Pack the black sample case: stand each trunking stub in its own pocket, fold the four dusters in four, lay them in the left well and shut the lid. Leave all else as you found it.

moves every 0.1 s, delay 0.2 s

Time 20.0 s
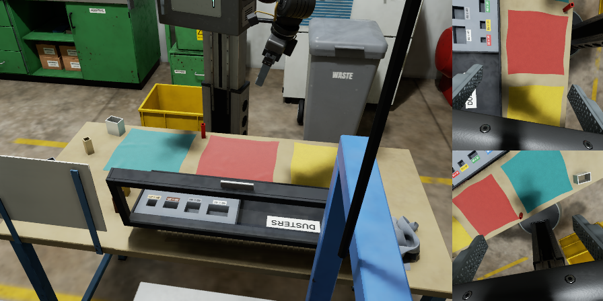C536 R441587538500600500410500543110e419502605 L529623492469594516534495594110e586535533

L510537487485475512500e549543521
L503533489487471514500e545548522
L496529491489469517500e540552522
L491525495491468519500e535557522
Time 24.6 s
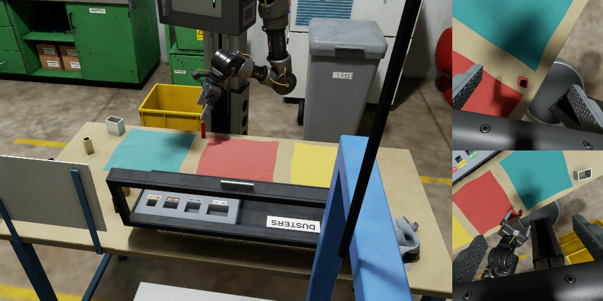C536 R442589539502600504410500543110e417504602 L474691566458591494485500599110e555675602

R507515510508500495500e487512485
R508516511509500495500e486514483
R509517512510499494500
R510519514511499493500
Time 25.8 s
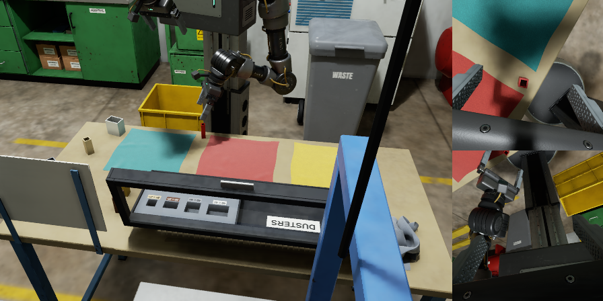C536 R454610558529582549410505544110e396529580 L474691566458591494485500599110e555675602

R511508526519500488500e477545484
R510507526520499488500e478549485
R508505525520499488500e479553487
R507502524521500487500e479556491
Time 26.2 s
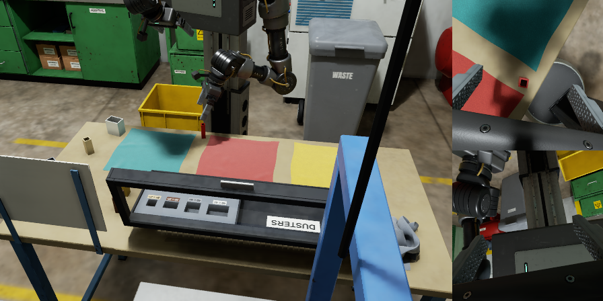C536 R459614570541557571411508545110e387547574 L474691566458591494484500599110e555675602

R505500523521500486500e479559495
R503499521521499486500e483559496
R502499520521500486500e483563501
R502499517520501486500e485565505
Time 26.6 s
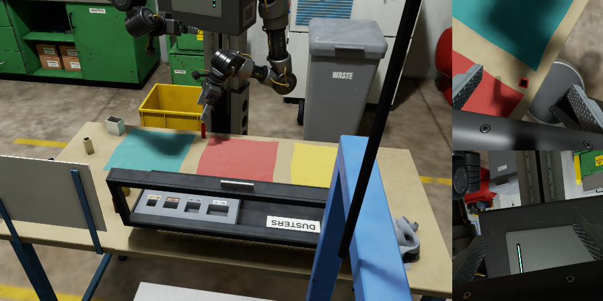C536 R461615578548530583412510547110e379571571 L474691566458591494484500599110e555675602

R501500514518502486500e487565510
R502502512516504486500
R504504509514506486500
R507506506512509486500
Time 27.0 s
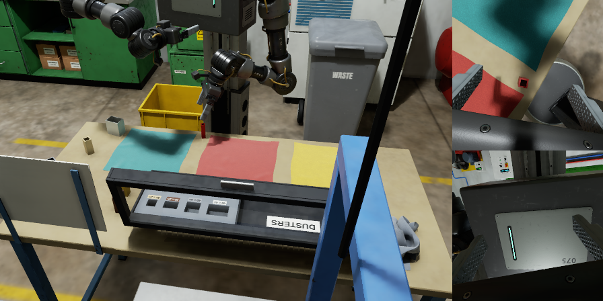C536 R462615585552493585416515553110e373598574 L474691566458591494485500599110e555675602

R508507503511512487500
R509507500511515489500
R508507497511517490500
R506508494512518491500
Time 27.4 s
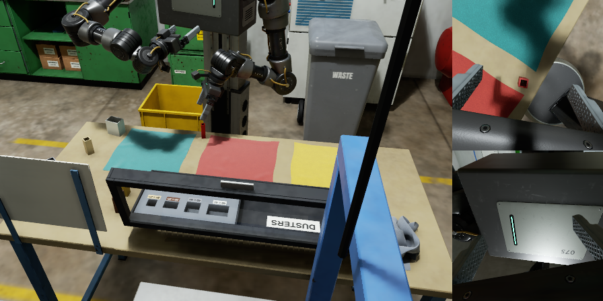C536 R465617587560472575427519566110e370624587 L474691566458591494485500599110e555675602

R503509491513519493500
R501511488515520495500e503550555
R500514484518522498500e506547559
R502516476522524502500
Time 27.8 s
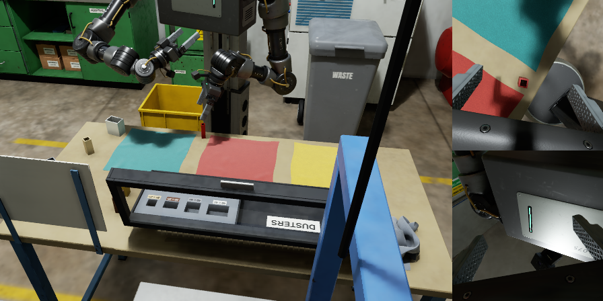C536 R467620584572453551449513585110e370646606 L474691566458591494485500599110e555675602

R504518464528525506500
R504517454532524509500
R501514447534522509500e508516531
R496511444535521506500e507511521
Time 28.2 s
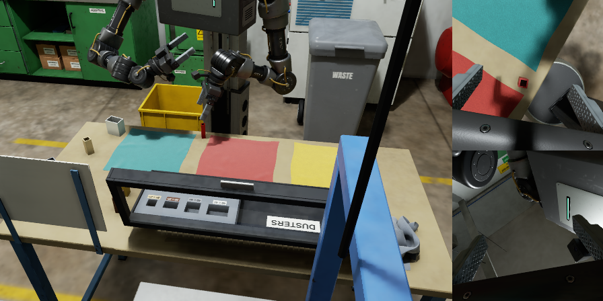C536 R468627572585447506480480596110e373660629 L474691566458591494485500599110e555675602

R488510445535521502500e507509516
R481510448536521498500e507508514
R474510453535521494500e507506511
R467511458535521491500e507506510
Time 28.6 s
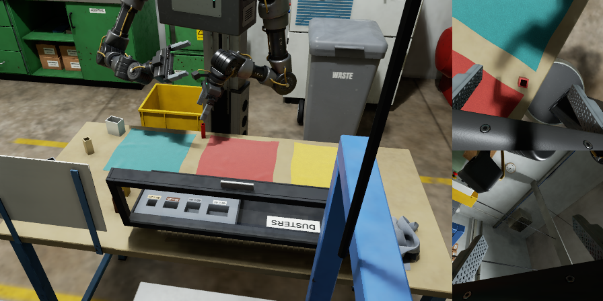C536 R464633547581465452512430570110e376664636 L474691566458591494485500599110e555675602

R461513462534522488500e508506510
R458515468533523485500e508505510
R455517475532524482500e508505509
R453518483530524480500e508505509
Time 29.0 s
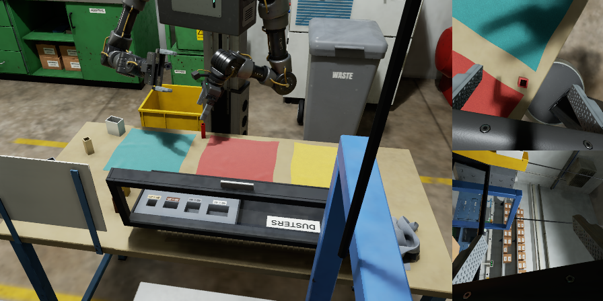C536 R450638533560484422514406531110e379666640 L474691566458591494485500599110e555675602

R454520491527524478500e508505509
R454521497526524477500
R456523503524524477500
R459523508522524477500e508505507
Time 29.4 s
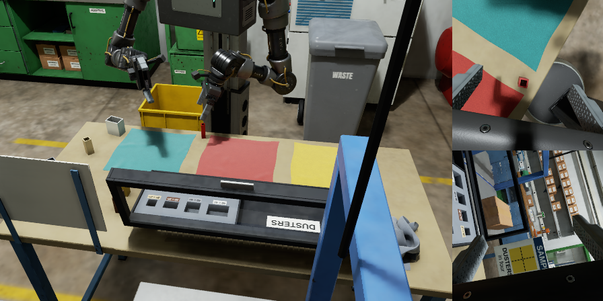C536 R431646527529508405487402488110e381668645 L474691566458591494485500599110e555675602

R462524513521524477500
R465523517520523478500 L500500500
R469523521518523478500e507503505
R471523523517524478500e507503506
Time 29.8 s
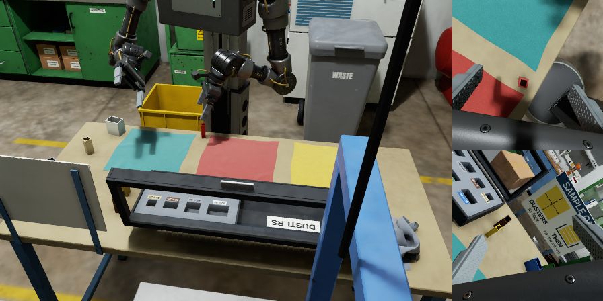C536 R412658532501537407445423468110e384670649 L474691566458591494485500599110e555675602

R474522525516523479500e508503506
R476522527515523480500e508503506
R478521529514523481500e507503506
R480521529513523482500e507503506
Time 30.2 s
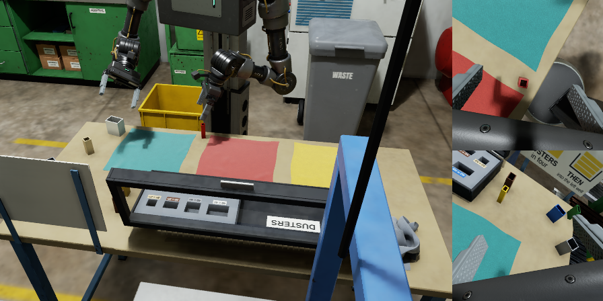C536 R402667542488557418419447475110e386671652 L474691566458591494485500599110e555675602

R481520529512522483500e505502507
R482520530511522484500e504501508
R483519530510522484500e503501508
R485518528509521486500e503501508
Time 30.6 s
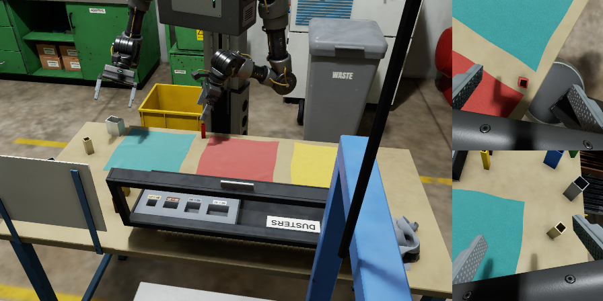C536 R394676554481574436404473497110e390672657 L474691566458591494485500599110e555675602

R487516527508519487500e503501508
R489514524507517489500e503500508
R492512521507515491500e503500507
R494510518506512493500e502500505
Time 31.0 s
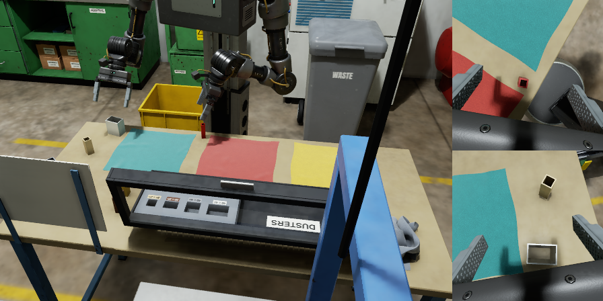C536 R387684567482585451403492523110e392673661 L474691566458591494485500599110e555675602

R495507513504509495500e501500504
R497504508502505496500e501500503
R499502504501503498500e500500501
hold
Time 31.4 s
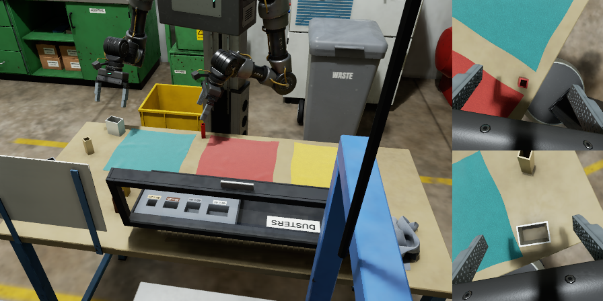C536 R385687573483590460408499538110e393673663 L474691566458591494485500599110e555675602

hold
hold
R500504500500500500489 L500503500500500500472
R500509500500500500478 L500507500500500500460
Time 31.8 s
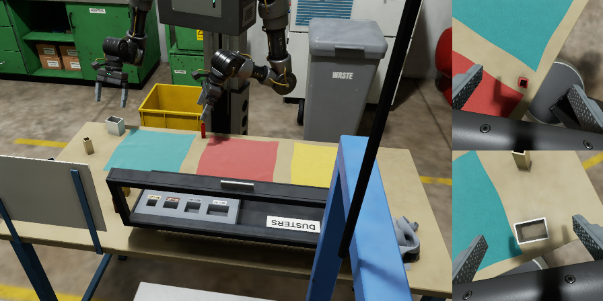C536 R385688574483591461408500540110e393673663 L474691566458591494485500599110e555675602

R500517500 L501514500500500500460
R500520500 L501517500500500500460
R500515500 L501512500500500500460e500500504
L500504500500500500473e506499487
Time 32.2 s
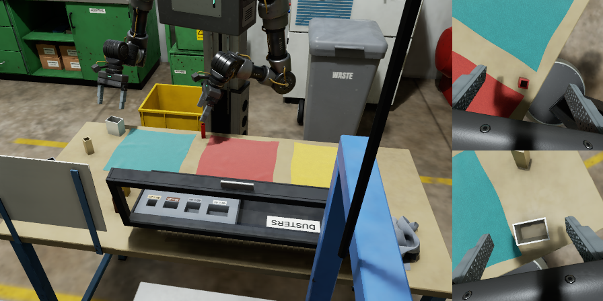C536 R385694574483591461408500540088e397674665 L474696566458591494485500599080e554675606

R500502499500500500496 L500502499500500500478e508499481
R500509499 L500508499e498500502
R499519499 L500516500500499500500e488501522
R499523500 L500519501e482501530
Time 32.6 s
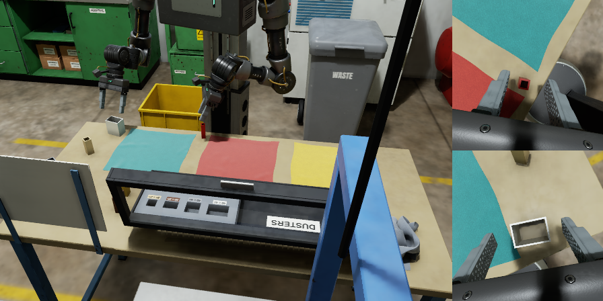C536 R385696574484591461408500540084e400674665 L474698566458590494485500599044e555675603

R500521501 L500518501e480500528
R500518500 L501517500e478499526
R500517499 L501516499e475497526
R500517500 L500515498e472496523
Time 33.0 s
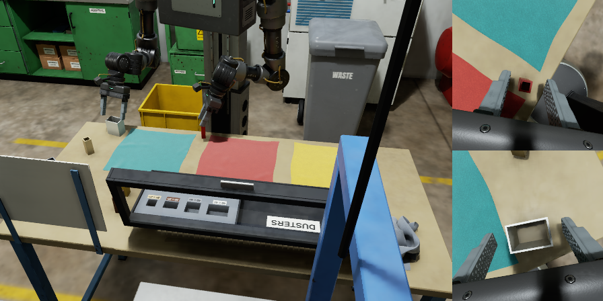C536 R385704574484591461408501540084e412676665 L474705566458590493484500599044e546675616

R500515500 L500514500e471496520
R500512501 L500511500e476496515
R499508501 L501508500e482496511
R499504500 L501505500e490497506
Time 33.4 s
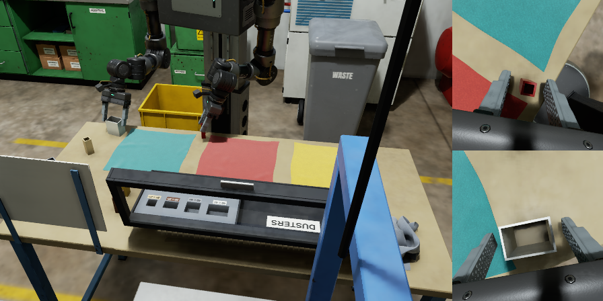C536 R385711574484591461408500540084e424677663 L474711566458590493484500599044e533674625

Le497499502
R500500500 Le501500500
hold
hold
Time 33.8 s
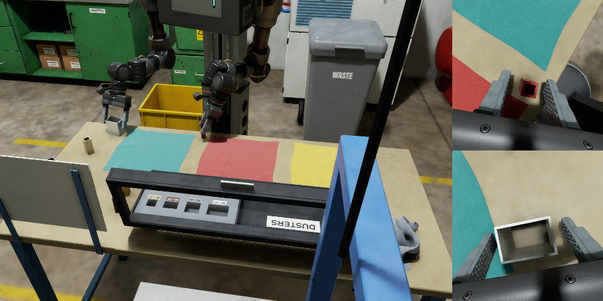C536 R385713574484591461408500540084e425677662 L475713566458590493484500599044e531673626

R500500500500500500496 L500500500500500500496
hold
hold
R500500500500500500496 L500500500500500500496
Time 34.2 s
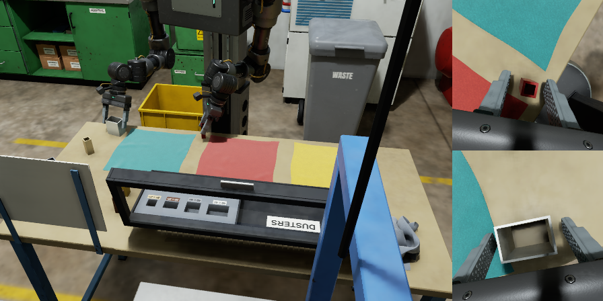C536 R385713574483591461408500540080e425677662 L475713566458590493484500599040e531673626

L500500500500500500496
R500500500500500500496 L500500500500500500496
L500499500500500500496
R500500500500500500496 L500499500500500500496
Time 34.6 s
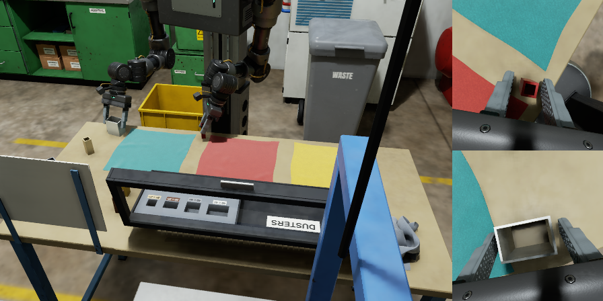C536 R385713574483591461408500540072e425677662 L475713566458591493484500599033e530673626

L500500500500500500496
R500500500500500500496 L500500500500500500496
L500500501500500500496
R500500500500500500496 L500500500500500500496
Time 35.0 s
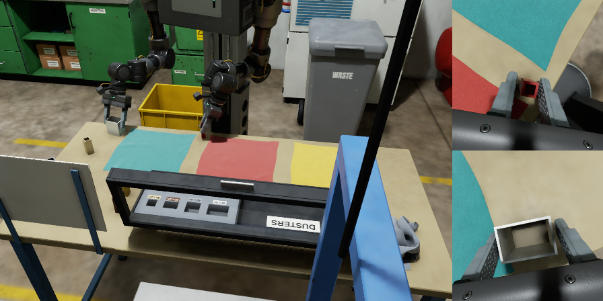C536 R385713574483591461408500540064e425677662 L475713566458591493484500599024e531673626

L500500500500500500496
R500500500500500500496 L500500500500500500496
L500500500500500500496
R500500500500500500496 L500500500500500500496
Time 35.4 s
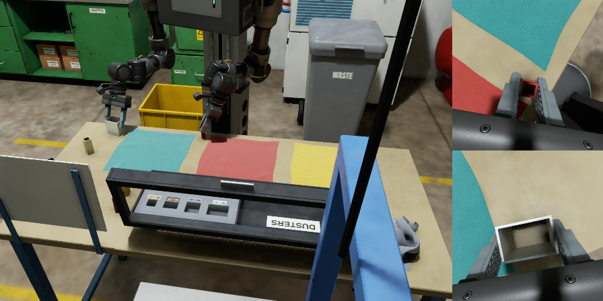C536 R385713574483591461408500540060e425677662 L475713566458591493484500599017e531673626

L500500500500500500496
hold
L500500500500500500496
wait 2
R500496500 L500496500e510501495
R500491500 L500492500e521503489
R500483499 L500486499e533505479
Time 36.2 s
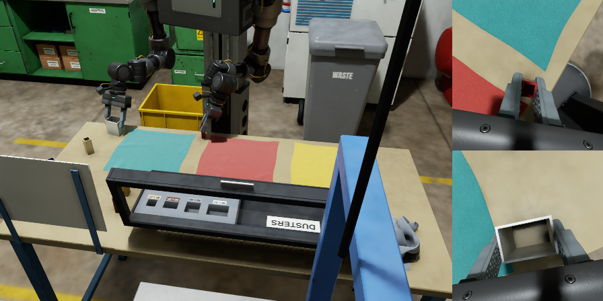C536 R385713574484591461408500540059e425677663 L475713566458591493484500599015e532673625

R501478499 L500481499e539505469
R501477498500500500500 L500479497500498500500e537503463
R503477495 L499479494500495501500e529501463
R505479491 L498482488500491501500e520500466
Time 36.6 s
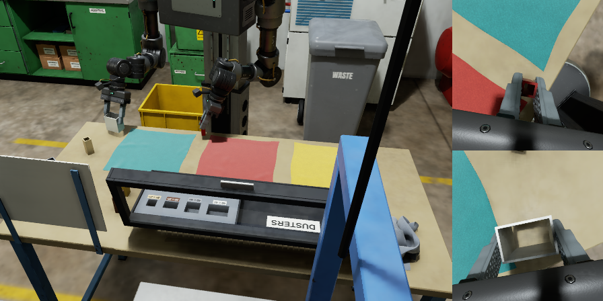C536 R384706574483591461408500540059e408676665 L475707566459591493483500599015e548675613

R506483487 L497486484500487501500e514500467
R507485486 L497489482501486500500
R506487486 L498491482500486500500
R505490489 L498493486500489501500
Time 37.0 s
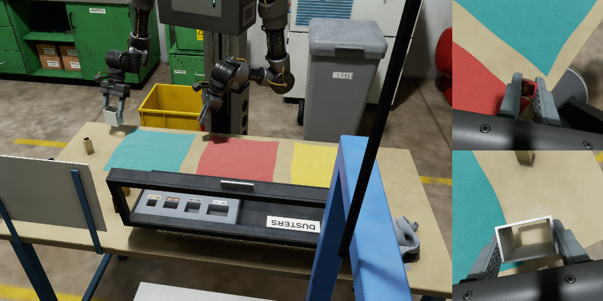C536 R386698569483591461408500540059e396674661 L474700560460591487469500595015e556675598

R504493493 L499495491500492501500
hold
hold
hold
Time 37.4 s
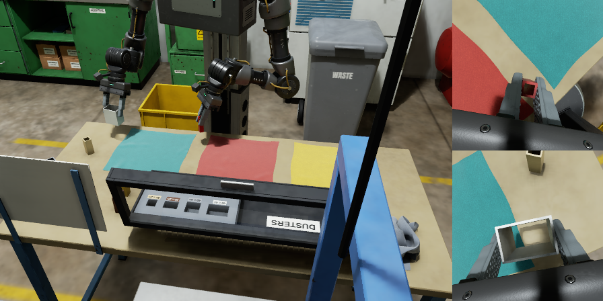C536 R388694565483591461408500540059e393673657 L473698555462591481456500590015e558674591

hold
hold
B501500503
B502500512
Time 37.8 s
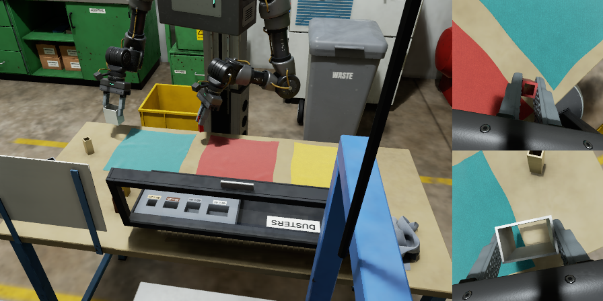C536 R388694566483591461408500540059e393673657 L473698555462591481456500590015e558674591

B504500525
R501500499 L501500499 B507500537
R501500498 B509500548
R501500498 B511501558
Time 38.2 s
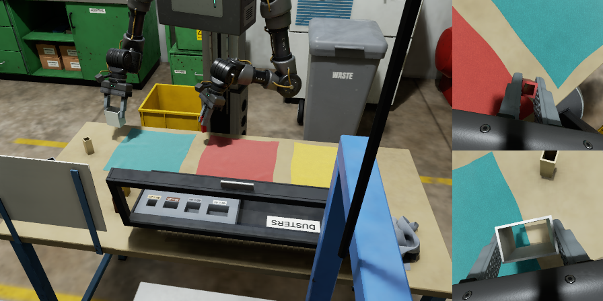C536 R393694558486591460406500534059e392673649 L479698553463591479450500587015e560674594

B513501566
B514501571
R501499499 B514501575
L501500500 B514501575
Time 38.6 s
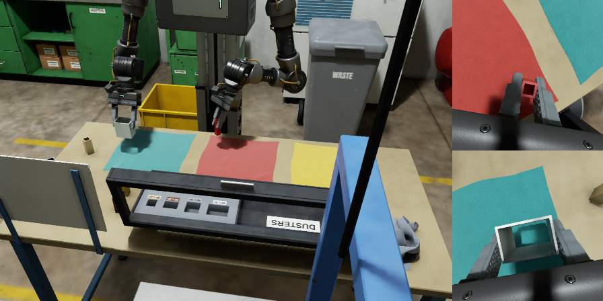C536 R410694536494591458401500515059e390673625 L495698548468591472434500575015e567674605

B514501574
R500500501 B514501572
B512501564
B511501557
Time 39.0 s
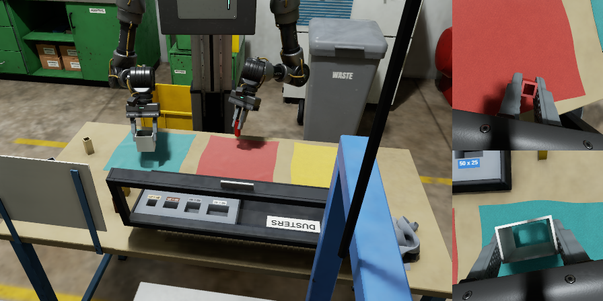C536 R437694514504591458401500490059e395673598 L516698547476591465417500556015e571674618

B509501546
R499499501 B507500536
B504500523
L499499500 B502500511
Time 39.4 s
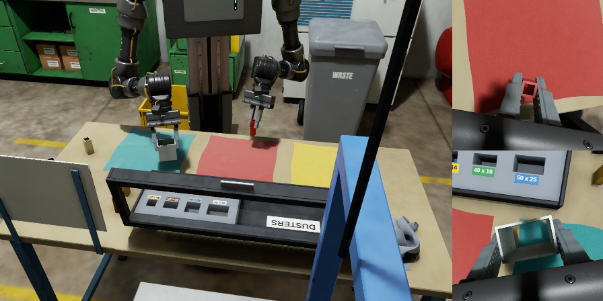C536 R452694506509591459402500478059e401673582 L526698548480591462411500546015e572674627

R498500501
L499500500
hold
L500500500
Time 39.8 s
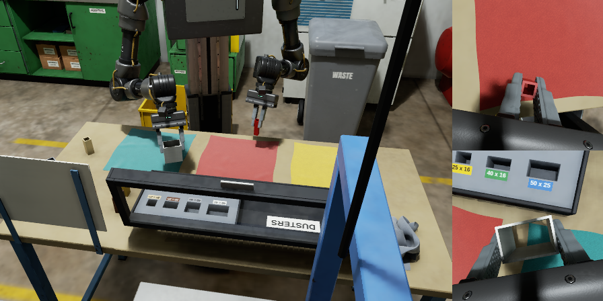C536 R454694505510591459403500476059e402673580 L528698549481591462410500544015e572674628

hold
hold
R504500495500501500500
R509500489500503500500
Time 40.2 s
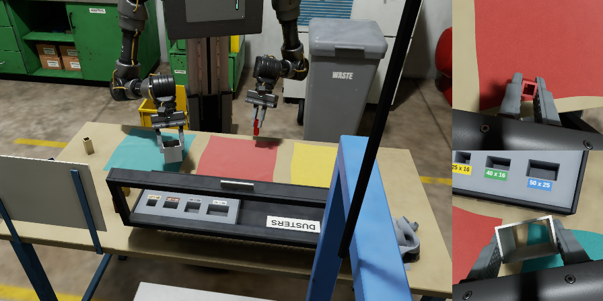C536 R454694505510591459403500476059e402673580 L528698548481591462410500544015e573674628

R517500480500505500500
R522501472500506500500
R527501467500507500500
R529501465500508500500
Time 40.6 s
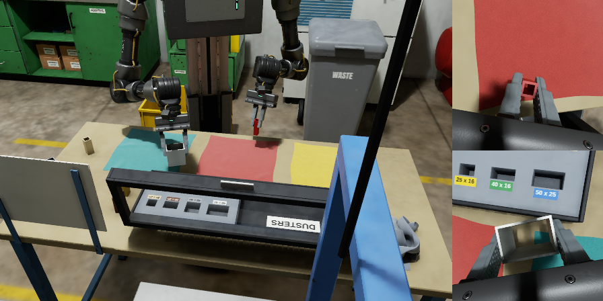C536 R460694497507591458402500482059e406672571 L527698549481591462410500544015e573674628

R528500465500508500500
R528500466500508499500
R529500466500508499500
R529500466500508500500
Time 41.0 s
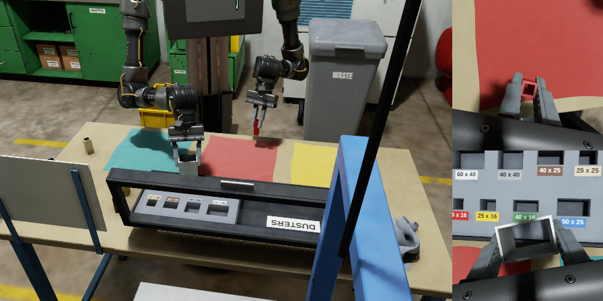C536 R473695481502591458400500495059e418668556 L527698549481591462410500544015e573674628

R529500465499509500500
R528500465499509499500
R527501467500508499500
R525500470500507500500
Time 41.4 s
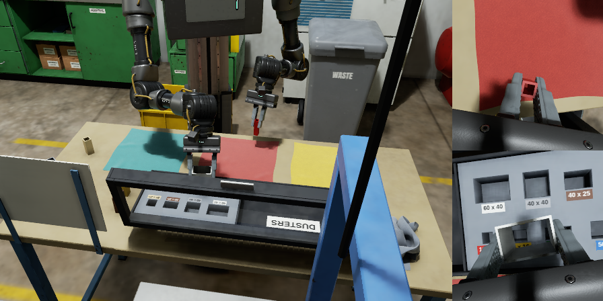C536 R485695466497591458400500508059e434662545 L528698548481591462410500544015e573674628

R519500477499505500500
R513500484499504500500
R506500493
R502499498
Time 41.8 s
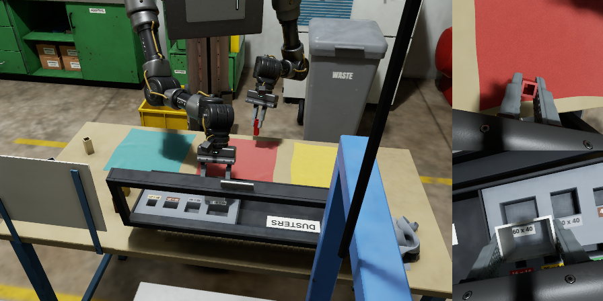C536 R492696458493591458401500515059e446654539 L528698548481591462410500544015e573674628

hold
hold
hold
R500501494
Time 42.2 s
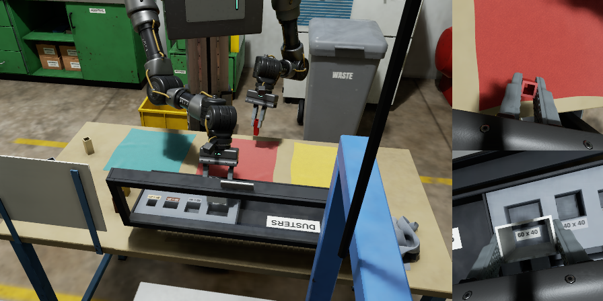C536 R492696458493591458401500515059e447654538 L527698549481591462410500544015e572674628

R500502488
R501503483
R501505481
R501506487
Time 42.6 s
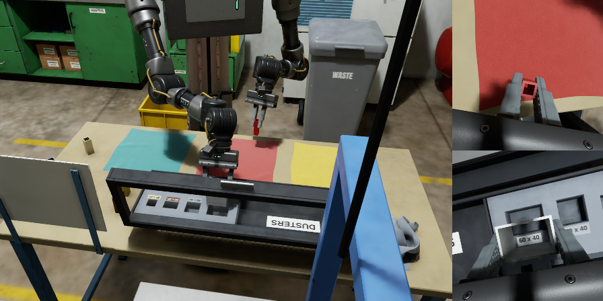C536 R492697453493591458401500515059e450651537 L527698549481591462410500544015e573674628

R500504494
R500502499
hold
R500500500
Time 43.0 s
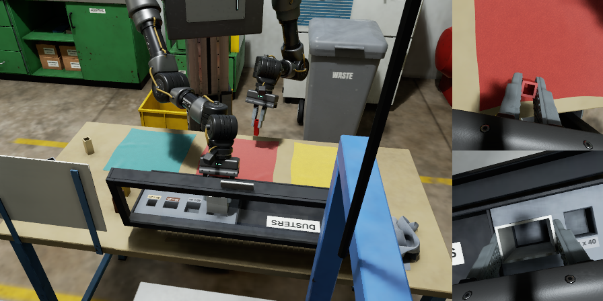C536 R493699450493591458401500515059e453649535 L528698548481591462410500544015e572674628

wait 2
R500500500
R500502500
R500504500
R500505500
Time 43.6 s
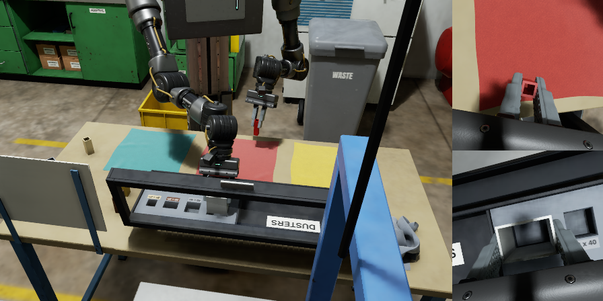C536 R493699449493591458401500515060e453649535 L527698549481591462410500544015e572674628

R499505501
R499505501
R500505500
R500505500
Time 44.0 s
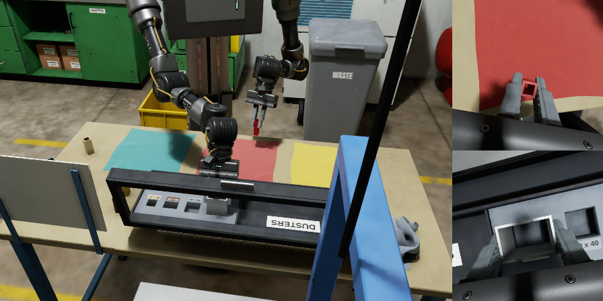C536 R493701450493591458401500515059e453649536 L528698548481591462410500544015e572674628

R500505500
R500505500
R500505500
R500504500
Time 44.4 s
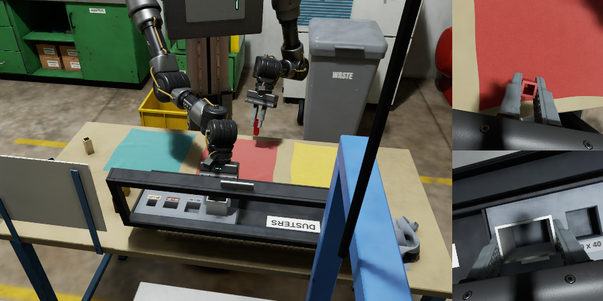C536 R493703450493591458401500515059e454649536 L527698549481591462410500544015e572674628

R500505501
R500505501
R500505500
R500505500
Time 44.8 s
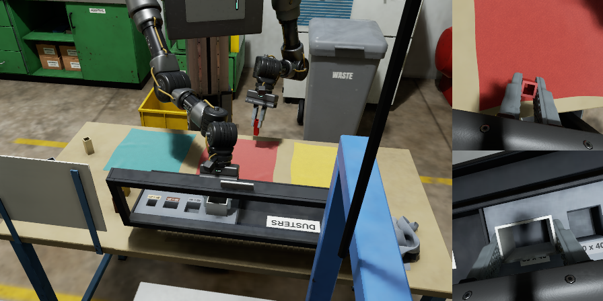C536 R493706450493591458401500515059e454649536 L527698549481591462410500544015e572674628

R500505500
R500505500
R500503500
R500500500
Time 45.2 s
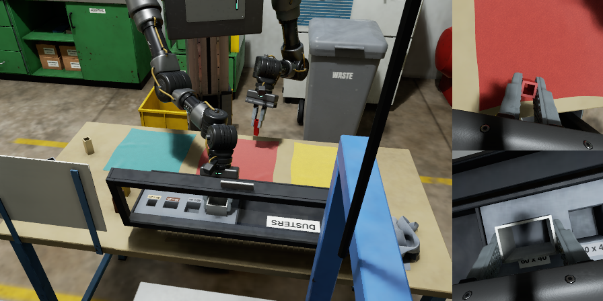C536 R493707449493591458401500515060e455649536 L527698549481591462410500544015e572674628

hold
hold
hold
hold
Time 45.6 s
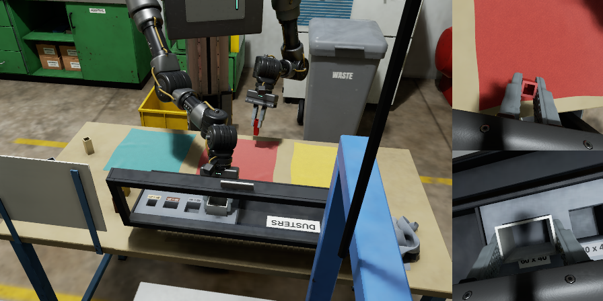C536 R493707449494591458401500515060e455649536 L527698548481591462410500544015e572674628

hold
R500500500500500500513
hold
hold
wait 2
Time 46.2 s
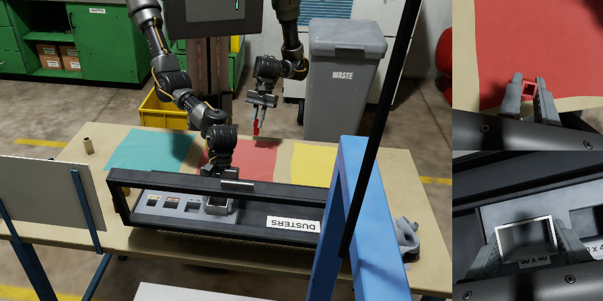C536 R493708449494591458401500515072e455649536 L527698548481591462410500544015e572674628

hold
R500496500
R500492500
R500486500
R499482501
R497479501 L500500499
